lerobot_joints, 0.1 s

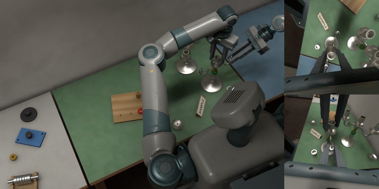R joints 93 78 -96 110 -46 59 -66, 518 -309 152, 9 76 -64, 99 -12 0, 17. L joints 98 -14 -81 75 95 -99 -151, 515 -226 193, 0 0 -100, 87 50 0, 41. Torso joints 685. Base. Camera -279 407 1388, 53 -17 -83, -38 -92 -5
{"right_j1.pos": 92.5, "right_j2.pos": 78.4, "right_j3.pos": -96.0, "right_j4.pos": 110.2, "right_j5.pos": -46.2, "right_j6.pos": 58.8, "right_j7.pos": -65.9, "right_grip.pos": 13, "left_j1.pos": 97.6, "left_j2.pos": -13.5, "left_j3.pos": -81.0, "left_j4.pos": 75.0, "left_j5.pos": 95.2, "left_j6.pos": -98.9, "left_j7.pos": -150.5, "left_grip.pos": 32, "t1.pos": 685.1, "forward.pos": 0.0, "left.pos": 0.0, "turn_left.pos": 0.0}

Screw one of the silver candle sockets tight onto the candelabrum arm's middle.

{"right_j1.pos": 92.5, "right_j2.pos": 78.4, "right_j3.pos": -96.0, "right_j4.pos": 110.2, "right_j5.pos": -46.4, "right_j6.pos": 58.7, "right_j7.pos": -65.8, "right_grip.pos": 0, "left_j1.pos": 97.7, "left_j2.pos": -13.7, "left_j3.pos": -81.1, "left_j4.pos": 74.8, "left_j5.pos": 95.3, "left_j6.pos": -98.9, "left_j7.pos": -144.1, "left_grip.pos": 32, "t1.pos": 685.2, "forward.pos": 0.0, "left.pos": 0.0, "turn_left.pos": 0.0}
